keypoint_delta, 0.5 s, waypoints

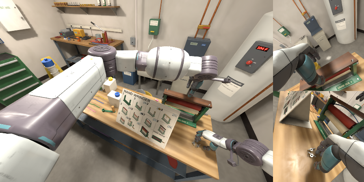R 455 702 207, -1 100 0, -37 0 93, 31, tips 21 32 153, 34 84 155, 9 84 154. L 364 423 449, 0 100 0, -41 0 -91, 71, tips 21 -12 153, 34 -104 155, 9 -104 155. Base. Camera 726, 0 69 72, 100 0 0

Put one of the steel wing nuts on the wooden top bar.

R500505500498499504502499496t500500500i500500500m500500500 L500500499498499497501499505t500501500i500500500m500500500 B500500500
